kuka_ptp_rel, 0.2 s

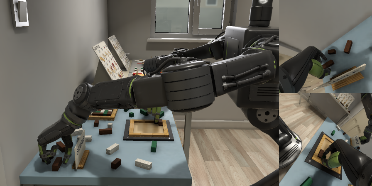R joints 64 45 -77 118 88 -60 -29, 352 -59 31, 0 0 -100, -8 100 0, 3, tips 15 34 124, 16 60 125, 7 45 63, -10 43 56, -22 42 51. L joints 86 45 -102 80 -123 50 -122, 625 282 23, 0 0 -100, -99 -12 0, 20, tips 15 -23 124, 15 -71 125, 7 -44 74, -10 -40 66, -22 -39 60. Torso joints 320. Base. Camera 318 912 419, 10 -95 -28, -99 -11 1

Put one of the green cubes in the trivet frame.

R: GRIP(0.0)
L: GRIP(19.9)
